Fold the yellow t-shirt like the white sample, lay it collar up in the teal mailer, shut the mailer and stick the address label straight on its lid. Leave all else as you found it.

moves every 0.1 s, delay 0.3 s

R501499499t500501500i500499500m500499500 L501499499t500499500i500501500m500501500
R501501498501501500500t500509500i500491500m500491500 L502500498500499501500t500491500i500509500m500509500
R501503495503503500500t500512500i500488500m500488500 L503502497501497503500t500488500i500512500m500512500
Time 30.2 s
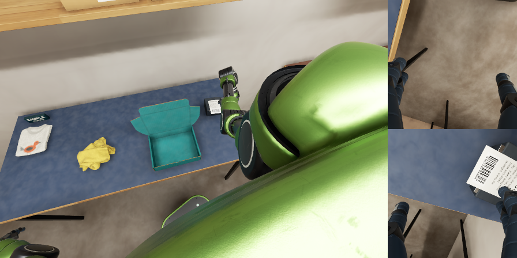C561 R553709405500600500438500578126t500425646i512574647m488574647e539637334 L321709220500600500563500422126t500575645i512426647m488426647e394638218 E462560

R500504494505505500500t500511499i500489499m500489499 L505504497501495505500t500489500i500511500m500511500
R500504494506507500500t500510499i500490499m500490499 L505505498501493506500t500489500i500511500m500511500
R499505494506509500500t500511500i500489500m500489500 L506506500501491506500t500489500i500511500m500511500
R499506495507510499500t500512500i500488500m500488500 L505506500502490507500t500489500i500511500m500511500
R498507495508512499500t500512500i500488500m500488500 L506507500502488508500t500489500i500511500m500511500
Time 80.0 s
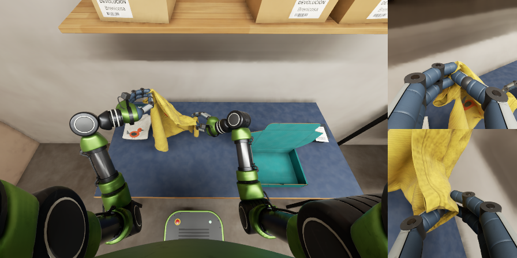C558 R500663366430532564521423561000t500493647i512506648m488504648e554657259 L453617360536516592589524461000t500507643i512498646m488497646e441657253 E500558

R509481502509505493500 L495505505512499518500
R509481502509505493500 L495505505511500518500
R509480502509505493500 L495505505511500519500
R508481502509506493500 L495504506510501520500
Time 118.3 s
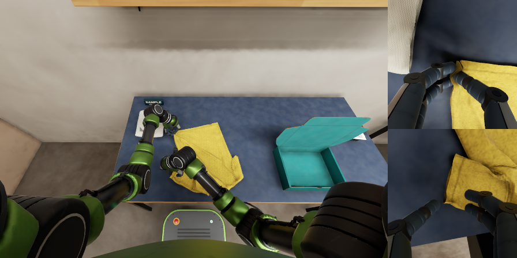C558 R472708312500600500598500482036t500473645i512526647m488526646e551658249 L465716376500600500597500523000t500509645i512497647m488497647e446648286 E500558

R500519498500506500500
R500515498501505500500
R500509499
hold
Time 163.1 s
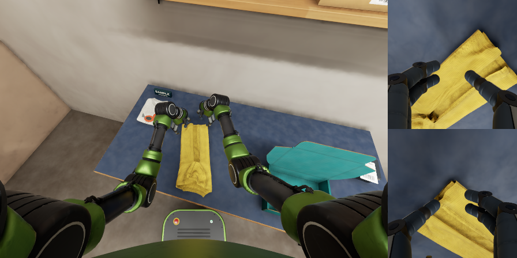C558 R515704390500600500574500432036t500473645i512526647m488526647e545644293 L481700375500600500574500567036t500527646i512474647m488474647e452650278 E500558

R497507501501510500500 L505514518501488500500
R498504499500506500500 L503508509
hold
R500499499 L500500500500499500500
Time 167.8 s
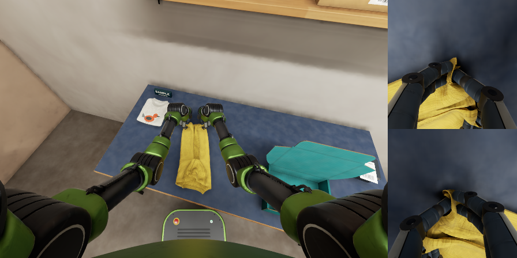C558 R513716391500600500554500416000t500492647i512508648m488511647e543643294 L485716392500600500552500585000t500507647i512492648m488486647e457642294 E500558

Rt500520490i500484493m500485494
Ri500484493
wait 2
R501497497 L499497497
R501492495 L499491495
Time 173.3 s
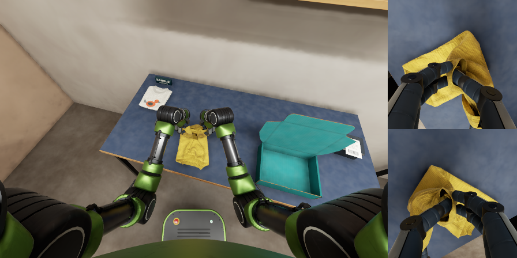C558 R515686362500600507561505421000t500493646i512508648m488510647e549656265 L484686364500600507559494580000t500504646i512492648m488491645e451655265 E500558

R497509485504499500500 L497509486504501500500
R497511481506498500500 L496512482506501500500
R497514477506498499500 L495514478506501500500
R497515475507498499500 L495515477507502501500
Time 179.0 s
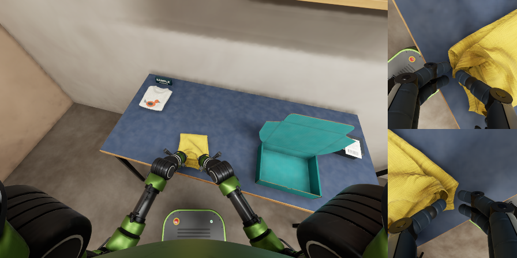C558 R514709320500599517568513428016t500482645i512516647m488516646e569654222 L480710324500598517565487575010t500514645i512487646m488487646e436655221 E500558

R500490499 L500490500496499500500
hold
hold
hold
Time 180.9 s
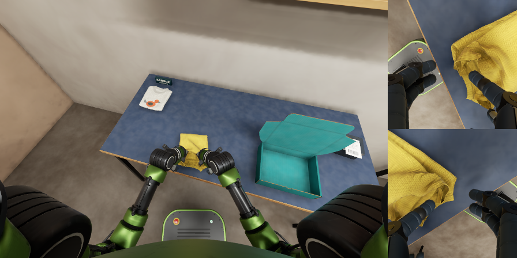C558 R514703320500600507565506425052t500464645i512534647m488534647e565656227 L480703323500600507563495578050t500534645i512467647m488468647e438656225 E500558

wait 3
R500502501 L501502502
R500504503500500502500 L501504504501499498500
R500508505501500503500 L501508507501498497500
R500510505501500504500 L501511508501497496500
R500513505501500504500 L501513508501497496500
R499514504501500504500 L501514507501497496500
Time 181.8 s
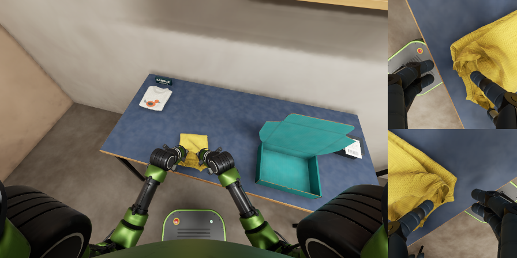C558 R514704321499600507566506425055t500463646i512536647m488536647e565656227 L480704324501600508562493578053t500536645i512465647m488465647e439656226 E500558

R499515503 L501514505
R498515502 L502515503
R498515501 L502515502
R498515501500499500500 L502515501
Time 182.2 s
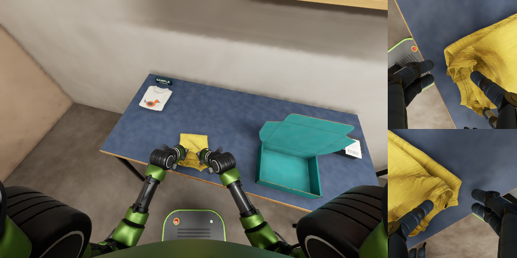C558 R513708323494600508565510425055t500463646i512536647m488536647e564656227 L481708327505600508559490580053t500536645i512465647m488465647e439656227 E500558

R499513501 L501514500
R499510500 L501511500
R500506500
hold
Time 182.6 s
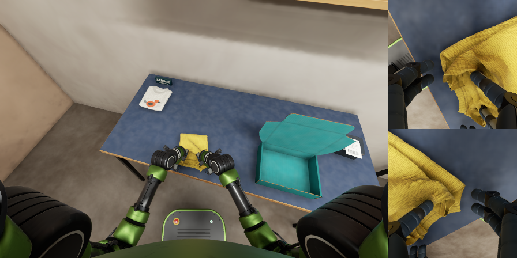C558 R513714324493599508565510425055t500463646i512536647m488536647e564656227 L481714328506599509558490580053t500536645i512465647m488465647e440657228 E500558

R500501499 L500501499
Lt500501500
Li500500499
hold
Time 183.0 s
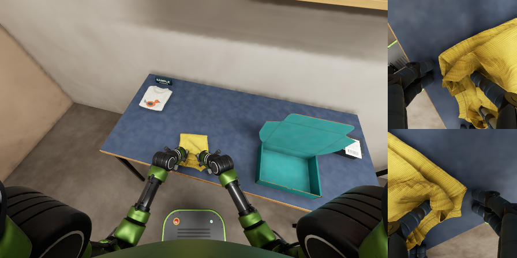C558 R513716324493599508566510425055t500463646i512536647m488536647e563656228 L482716329506599509558489580053t500536645i512465647m488465647e440657228 E500558

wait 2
Lt500501501
Ri500501500
Rt500499500 Li500500501
hold
Rm500501500
Rt500504500i500496500m500496500 Lt500496500i500504500m500504500
Rt500505500i500495500m500495500 Lt500495500i500505500m500505500
Rt500505500 Lt500494500i500505500m500505500
Rt500505500i500495500m500495500 L500502499t500494500i500505500m500505500
Rt500505500i500495500m500495500 Lt500494500i500506500m500505500
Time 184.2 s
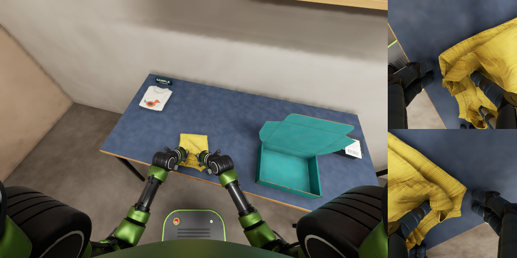C558 R513717324493599508566510425055t500463645i512535647m488535646e563656228 L482716329506599509558489580052t500535646i512465647m488466647e440657228 E500558

Rt500505500i500495500m500495500 Lt500494500i500506500m500505500
Rt500505500i500495500m500495500 Lt500494500i500506500m500505500
Rt500505500i500495500m500495500 Lt500494500i500506500m500505500
Rt500505500i500495500m500495500 Lt500493500i500506500m500505500
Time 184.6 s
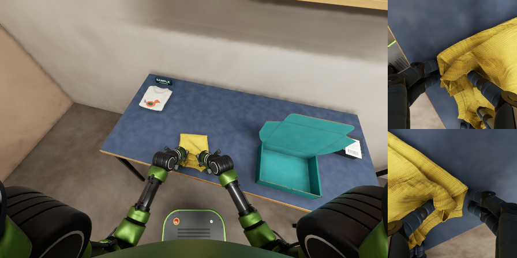C558 R512717324493599508566511425044t500468646i512529647m488529647e563656228 L482716329506599509558489580041t500531646i512472647m488472647e440657228 E500558

Rt500506500i500495500m500495500 Lt500493499i500506500m500505500
Rt500506500i500495500m500495500 Lt500493499i500506500m500505500
Rt500506499i500495500m500495500 Lt500499499i500506500m500505500
Rt500506499i500495500m500495500 Li500506500m500505500
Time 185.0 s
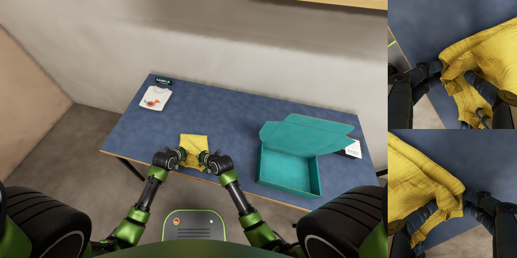C558 R512717324493599508566511425034t500472646i512524647m488523646e563656228 L482716329506599510558488580030t500526646i512479647m488478647e440657228 E500558

Rt500506499i500495500m500495500 Li500506500m500505500
Ri500495500m500495500 Li500506500m500506500
Rt500505500i500495500m500495500 Li500506499m500506499
Rt500505500i500495500m500495500 Lt500501500i500507499m500506499
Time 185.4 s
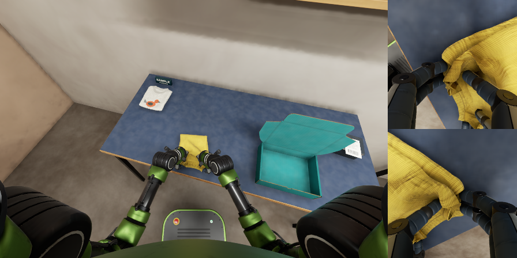C558 R512716324493599508566511425024t500477646i512518647m488518647e563656228 L482716329506599509558489580022t500524645i512486647m488484647e440657228 E500558

Rt500500499i500495500m500495500 Li500506500m500505500
Ri500494500m500495500 Li500505500m500504500
Ri500494500m500495500 Li500506500m500505500
R500501500i500494500m500495500 Lm500505500
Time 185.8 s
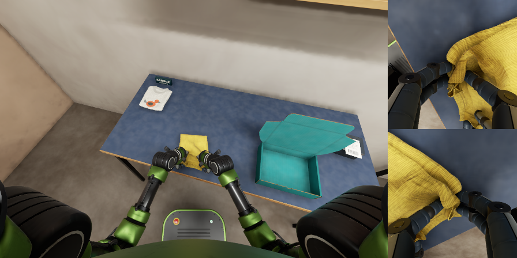C558 R512716324493599508566511425016t500479646i512512647m488512647e563656228 L482716329506599509558489580016t500525645i512492647m488490646e440657228 E500558

Rt500499501i500494500m500494500 Lm500505500
Ri500493499m500494499 Lm500505500
Rt500503499i500496498m500497498 Lt500493499i500507497m500505498
Rt500512496i500491495m500492496 Lt500485496i500512494m500509495
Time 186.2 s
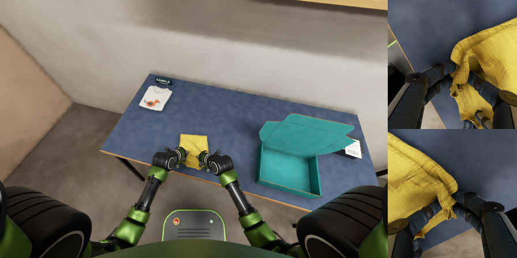C558 R513717324493599508566511425012t500478645i512507647m488507647e563656228 L482716329506599509558489580012t500525645i512498647m488495647e440657228 E500558

Rt500519493i500487493m500488494 Lt500480493i500515492m500513493
Rt500519493i500487493m500488494
Lt500484494i500512493
Rm500490495
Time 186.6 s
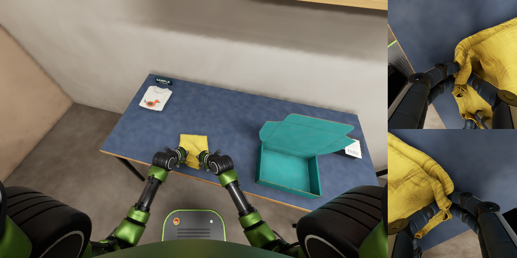C558 R512717324493599508566511425005t500479645i512501646m488501645e563656228 L482716329506599509558489580003t500522645i512502646m488500645e440657228 E500558

hold
Lm500509495
L499502499
R500501499
hold
L499502499
R500502500
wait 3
L499503499
hold
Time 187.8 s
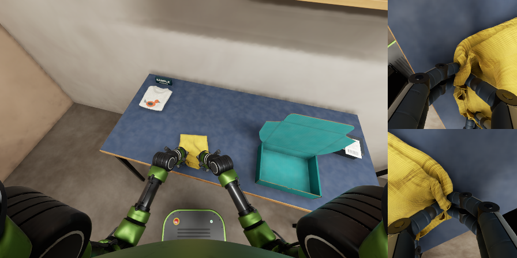C558 R512717324493599508566511425000t500483644i512500645m488498644e563656228 L482717329506599509559489580001t500520644i512502646m488502644e440657228 E500558

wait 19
R501498500 L499498500
R502493501501500500500 L498494500
R502487503 L498488502501500500500
R502482505502500499500 L498482504
R502478507 L498478505502500501500
R502477508502501499500i500487494 L497477506
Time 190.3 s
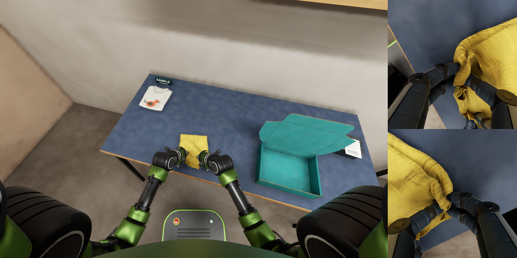C558 R513716324493599508566511425000t500483644i512500645m488498644e563656228 L482716329506599509559489580000t500520644i512502646m488502644e440657228 E500558

R502477510502501499500 L497477509502500502500
R502479512503500498500 L498478511503501502500
R501480514503500498500i500487493 L499479513503502502500
R501480515502500498500 L499480514502502502500
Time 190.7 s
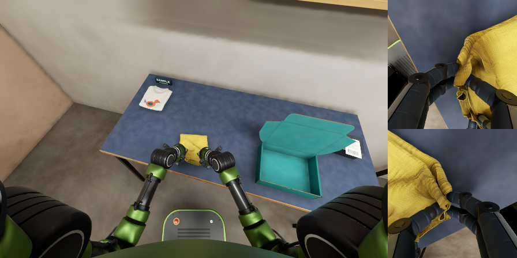C558 R513709327494599510566512425000t500483644i512500646m488498644e563656229 L481709331506599511559488580000t500519644i512502646m488502644e440657228 E500558

R501480515502501498500 L499481515502501502500
R501481515502500498500 L499481516502501502500
R501482516502500498500 L499482516502501502500
R501482517502500498500 L499481516502501502500
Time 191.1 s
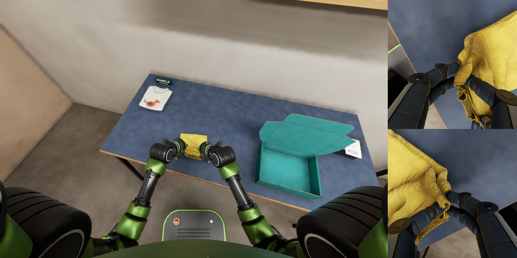C558 R514702332496599514566513426000t500483644i512500646m488498644e561657232 L480702335504599514560487579000t500519644i512502646m488502644e441657232 E500558

R501482516 L499482515502501502500
R500483514501500498500 L500483514
R500486512501500499500 L500486511501500501500
R500489509501500499500 L500489509501500501500m500509495
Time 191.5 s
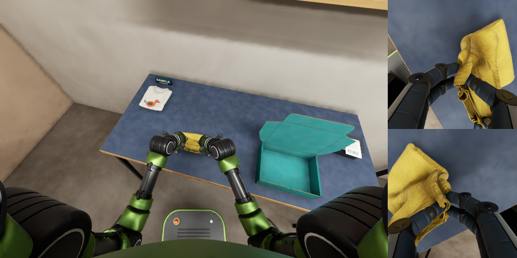C558 R514696338498599516566513426000t500483644i512500646m488498644e559658237 L480695341502599516562487577000t500519644i512502646m488502644e443658237 E500558

hold
L499497502
R501499499
hold
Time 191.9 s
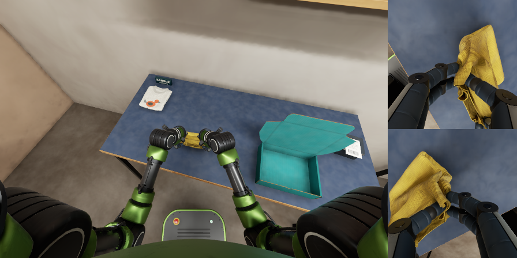C558 R514690342499599517566513426000t500483644i512500646m488498644e557658242 L480690346500599517562486577000t500519644i512502646m488502644e445658242 E500558

hold
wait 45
R501496503501500500500 L501496503
R502492508 L502491507501501501500
R503486514502500500500 L503485513502502501500
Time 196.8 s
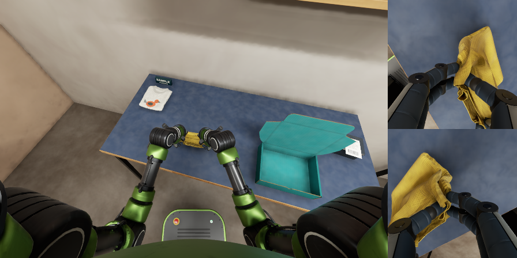C558 R514690343500599517566513426000t500483644i512500646m488498644e556658243 L480690346500598517563486577000t500519644i512502646m488502644e445658243 E500558

R504481518 L503481518502502501500
R502476521502499499500 L502476522502503500500
R500472521503499499500 L500473523503503500500
R496469518503498499500 L498469521503503501500
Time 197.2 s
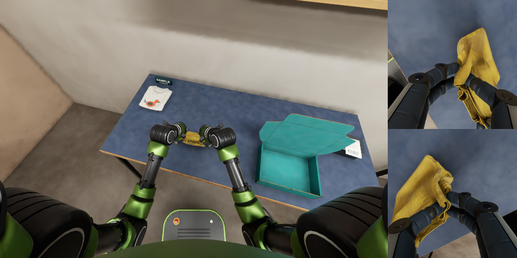C558 R514687347499598519566514426000t500483644i512500646m488498644e556658245 L480686350499598519564486576000t500519644i512502646m488502644e446658246 E500558

R493467515503498500500t500515494 L496467518503503501500
R490467511503498500500 L493466513503504502500
R488468507503499501500 L490468509502505504500
R486471502503498501500 L489471505499506507500
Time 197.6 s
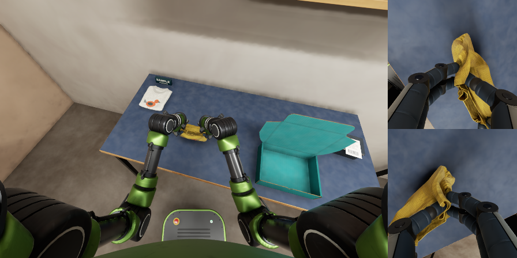C558 R513675354500598522568516428000t500483644i512500646m488498644e552657254 L480675358500598522567484572000t500519644i512502646m488503644e449657256 E500558

R484474497502498502500 L488474502497507510500
R482476493502498503500 L487476500496507512500
R480477490502498503500 L485476499495507513500
R476477487502497504500m500490495 L483477497495507513500
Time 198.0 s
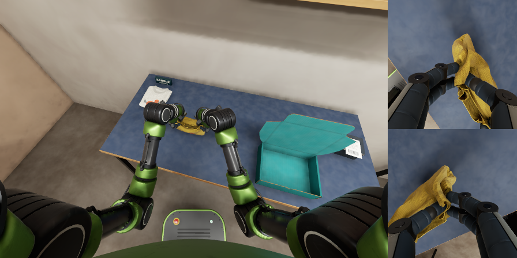C558 R509666356498597525569519430000t500484644i512500646m488498644e550657259 L477666361495597522572488568000t500519644i512502646m488503644e450656262 E500558

R474478484502497503500 L481478496495507513500
R473479481502497503500 L479479494496507513500
R473481480502498503500 L479480493496506512500
R474483481501498503500 L480483492496506510500
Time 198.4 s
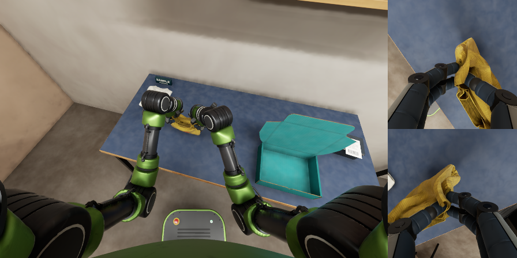C558 R502658353494596527570524433000t500484644i512500646m488498644e548656261 L471658360482597518579503562000t500519643i512502646m488503644e451654270 E500558

R477485482501498503500 L482485492496505509500
R481488485 L485488493497504507500
R486491487 L489491494498503506500
R492494492 L494495496
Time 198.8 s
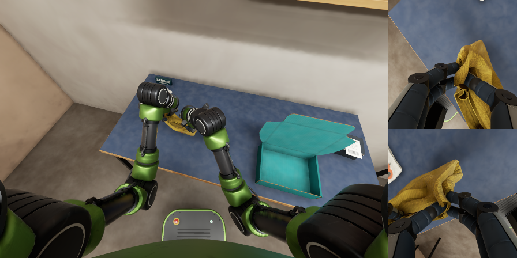C558 R492651346490595529571527435000t500484644i512500646m488497644e546656261 L463651358470594515582517555000t500518643i512502646m488502644e452652276 E500558

hold
R499499498
hold
hold
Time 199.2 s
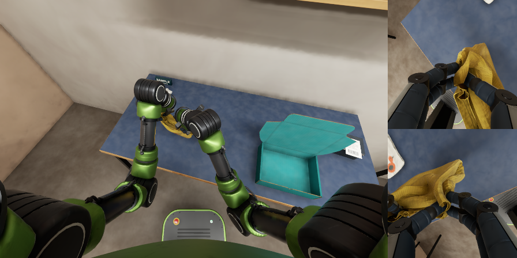C558 R488649343488595529571528436000t500484644i512500646m488497644e545656261 L460649357465593513583524551000t500518643i512502646m488502644e452651277 E500558

hold
B500501496
B500503490
B500505482
R500499499 B500508474
B501510467
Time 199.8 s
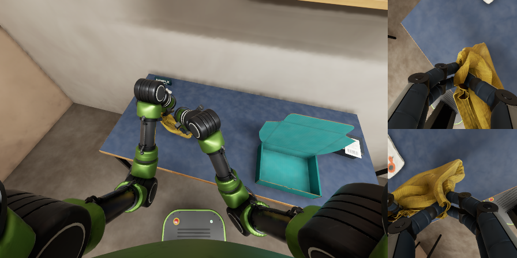C558 R487649343488595529571528436000t500484644i512500646m488497644e544656261 L459649357465593513582524551000t500518643i512502646m488502644e452651277 E500558

B501512460
B501513453
L500499499 B501515447
B502517442
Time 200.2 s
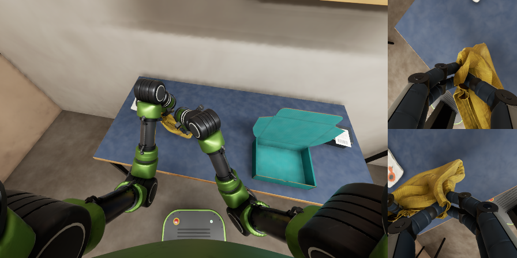C558 R487649343488595529571528436000t500484644i512500646m488497644e544656261 L460649357465593513582524551000t500518643i512502646m488503644e452651278 E500558

B502518437
B502520431
B502521427
B502522424
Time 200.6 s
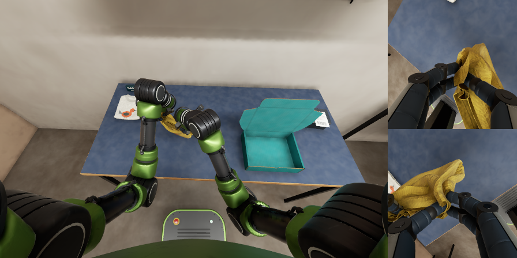C558 R487649343488595529571528436000t500484644i512500646m488497644e544656262 L459649357465593513582524551000t500518643i512502646m488503644e452651277 E500558

Rt500515494 B502522421
B502523418
B503524417
Ri500487493 B503524416
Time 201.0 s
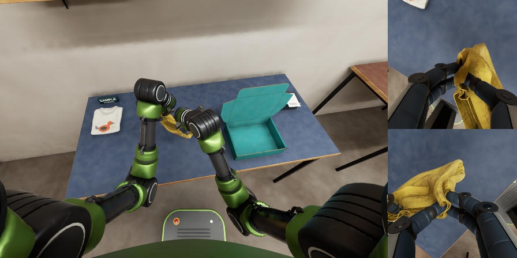C558 R487649343488595529571528436000t500484644i512500646m488497644e545656262 L460649357465593513582524551000t500518643i512502646m488503644e452651276 E500558

B503524416
B502524417
B502524418
B502523419
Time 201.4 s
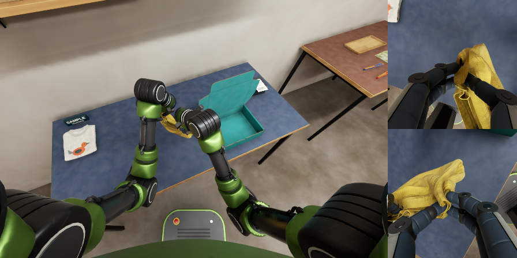C558 R487649343488595529571528436000t500484644i512500646m488498644e545656262 L460649357465593513582524551000t500518643i512502646m488503644e452651276 E500558

B503522422
B502522426
B502521429
B502519433
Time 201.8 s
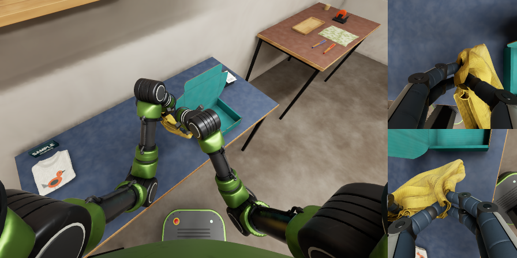C558 R487649343488595529571528436000t500484644i512500646m488498644e545656262 L460649357465593513582524551000t500518643i512502646m488503644e452651276 E500558

B502517439
B501516445
B501514450
B501512456
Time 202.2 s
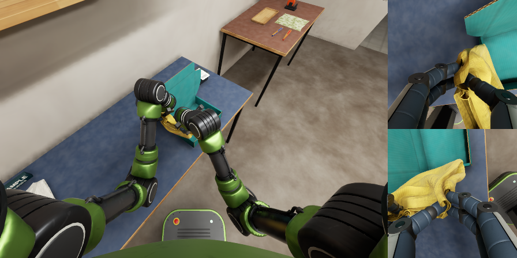C558 R487649343488595529571528436000t500484644i512500646m488498644e545656262 L460649357465593513582524551000t500518643i512502646m488503644e452651277 E500558

B501511463
B500509471
B500506478
B500504486
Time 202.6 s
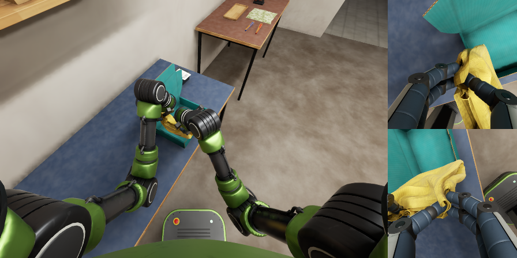C558 R487649343488595529571528436000t500484644i512500646m488498644e545656261 L460649356465593513582524551000t500518643i512502646m488503644e452651277 E500558

B500502493
hold
hold
hold
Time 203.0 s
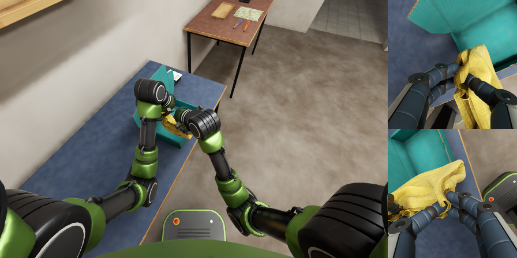C558 R487649343488595529571528436000t500484644i512500646m488498645e545656261 L460649356465593513582524551000t500518643i512502646m488503644e452651278 E500558

hold
hold
B506505500
B516514500
B527523499
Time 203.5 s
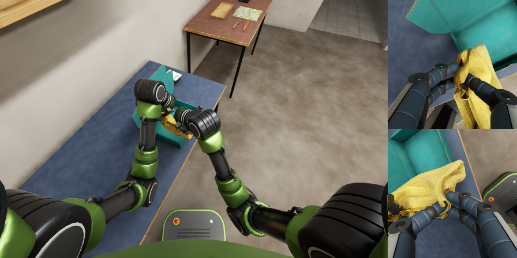C558 R487649343488595529571528436000t500484644i512500646m488498645e544656261 L459649356465593513582524551000t500518643i512502646m488503644e452651278 E500558

B532527499
B528524500
B517515501
hold
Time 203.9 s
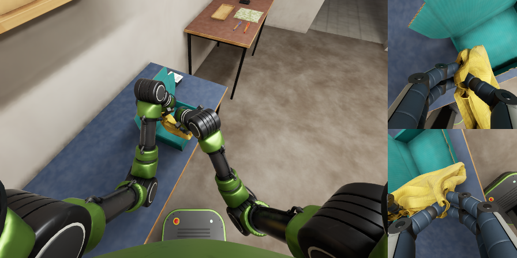C558 R486648344488595529571529436000t500484644i512500646m488498645e542656263 L459648358464592514582524552000t500518643i512502646m488503644e450651280 E500558

hold
hold
hold
hold
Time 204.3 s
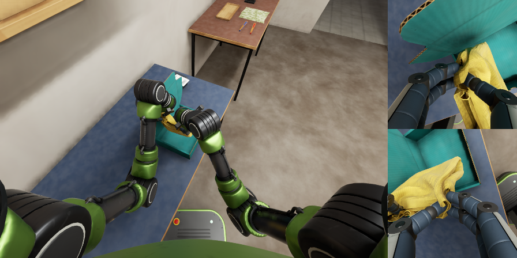C559 R489649341489595528571527436000t500484644i512500646m488498645e548656257 L461649355466593513583523551000t500518643i512502646m488503644e456651274 E500558

hold
hold
hold
hold
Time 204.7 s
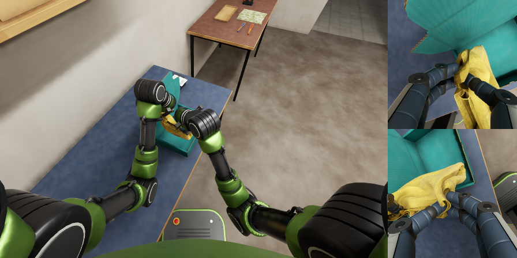C558 R487649343488595529571529436000t500484644i512500646m488498645e543656262 L459648357465593514582524552000t500518643i512502646m488503644e451651279 E500558

hold
hold
hold
hold
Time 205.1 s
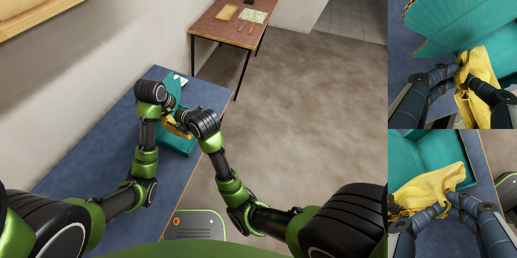C558 R487649342488595529571528436000t500484644i512500646m488498645e545656260 L460649356465593513582524551000t500518643i512502646m488503644e452651277 E500558

R499502500498499501500 L499502499499500500500
R500504499496498502500 L500504499498499501500
R500507500494497504500 L499508500496499502500
R500510502492496505500 L499511501495499503500
